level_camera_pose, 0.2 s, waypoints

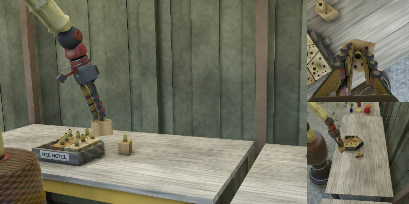R -196 209 1221, 28 94 18, 57 -1 -82, 16. Camera 416, 0 15 99, 100 3 0
R451552555528594518557499418016

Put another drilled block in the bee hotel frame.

R438552563529595514543500410000
